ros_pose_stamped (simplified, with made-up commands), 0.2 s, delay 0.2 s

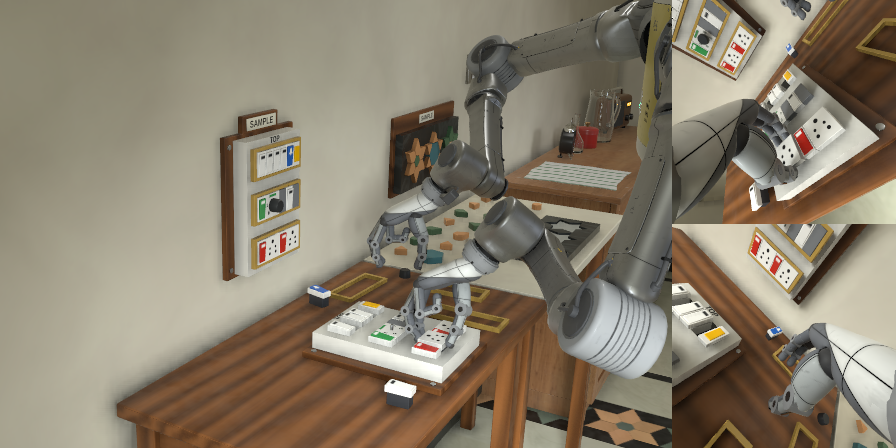R 544 -120 99, 0 0 -100, 100 0 0, 59, tips 12 13 134, 26 88 135, 7 88 135, -11 43 71. L 432 129 62, 5 27 -96, -97 25 2, 39, tips 14 -22 134, 26 -77 135, 7 -77 135, -11 -47 60. Camera 269 1413 647, 25 -92 -29, -96 -26 2
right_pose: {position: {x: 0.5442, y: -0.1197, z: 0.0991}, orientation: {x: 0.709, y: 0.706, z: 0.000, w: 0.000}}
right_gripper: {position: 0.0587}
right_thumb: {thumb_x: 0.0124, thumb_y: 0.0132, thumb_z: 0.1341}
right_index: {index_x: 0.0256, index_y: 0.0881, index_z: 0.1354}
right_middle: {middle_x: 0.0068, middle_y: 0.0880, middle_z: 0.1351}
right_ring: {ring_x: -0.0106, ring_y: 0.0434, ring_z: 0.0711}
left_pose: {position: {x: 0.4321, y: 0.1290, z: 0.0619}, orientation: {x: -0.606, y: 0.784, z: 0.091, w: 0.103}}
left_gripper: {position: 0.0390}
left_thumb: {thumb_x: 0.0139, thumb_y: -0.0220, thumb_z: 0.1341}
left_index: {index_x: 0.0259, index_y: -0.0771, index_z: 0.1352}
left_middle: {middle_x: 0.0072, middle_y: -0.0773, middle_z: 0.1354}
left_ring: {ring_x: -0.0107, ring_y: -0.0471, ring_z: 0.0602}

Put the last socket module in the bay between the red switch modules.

right_pose: {position: {x: 0.5440, y: -0.1196, z: 0.0993}, orientation: {x: 0.709, y: 0.706, z: 0.000, w: 0.000}}
right_gripper: {position: 0.0590}
right_thumb: {thumb_x: 0.0125, thumb_y: 0.0128, thumb_z: 0.1341}
right_index: {index_x: 0.0256, index_y: 0.0879, index_z: 0.1354}
right_middle: {middle_x: 0.0068, middle_y: 0.0882, middle_z: 0.1352}
right_ring: {ring_x: -0.0106, ring_y: 0.0431, ring_z: 0.0705}
left_pose: {position: {x: 0.4321, y: 0.1288, z: 0.0635}, orientation: {x: -0.605, y: 0.784, z: 0.091, w: 0.103}}
left_gripper: {position: 0.0406}
left_thumb: {thumb_x: 0.0138, thumb_y: -0.0207, thumb_z: 0.1341}
left_index: {index_x: 0.0259, index_y: -0.0782, index_z: 0.1353}
left_middle: {middle_x: 0.0071, middle_y: -0.0783, middle_z: 0.1355}
